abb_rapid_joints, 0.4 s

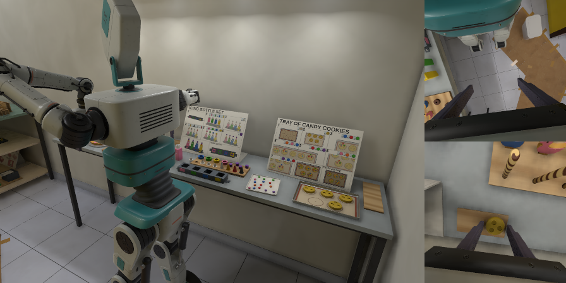R joints 64 70 -78 62 83 -74 77, 451 -608 28, 1 -8 -100, 100 9 0, 66. L joints 125 20 -104 122 -62 73 -87, 300 41 244, 0 0 -100, 0 100 0, 128. Torso joints 390. Base. Camera -720 657 688, 49 -78 -38, -84 -54 1
T_ROB_R: MoveAbsJ [64.3,69.6,-78.0,61.9,83.3,-74.2,77.3], vmax, fine, tool0;
T_ROB_R: g_MoveTo 66.1;
T_ROB_L: MoveAbsJ [124.9,20.5,-104.3,121.7,-61.9,73.1,-87.1], vmax, fine, tool0;
T_ROB_L: g_MoveTo 128.0;
Set_torso [390.2];
Set_base [0.0,0.0,0.0];

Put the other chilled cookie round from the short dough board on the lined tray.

T_ROB_R: MoveAbsJ [63.8,69.4,-78.0,61.5,83.3,-73.5,77.3], vmax, fine, tool0;
Set_base [-0.1,0.0,0.0];
